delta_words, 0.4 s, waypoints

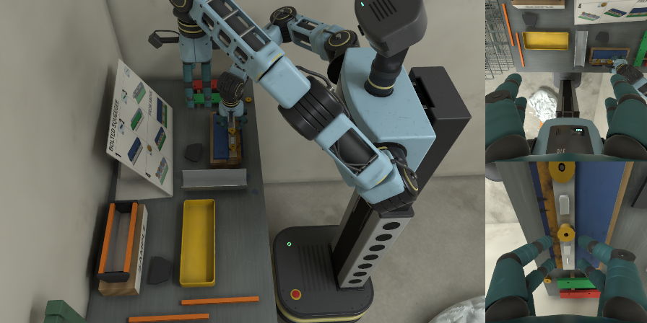R -29 1035 968, 1 98 20, -100 1 -1, 31, tips 19 -25 131, 19 23 131, -19 23 131, -19 -23 131. L -90 581 662, 0 100 0, -5 0 100, 112, tips 19 66 131, 19 -66 131, -19 -66 131, -19 66 131. Base. Camera 1125, 1 80 61, 100 -1 0

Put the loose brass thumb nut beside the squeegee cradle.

R right 13 up 1 near 7 tipaway 4 cw 57 tipright 1 open 4t500499500i500503500m500503500r500497500 L left 1 down 1 tipaway 0 B500500500
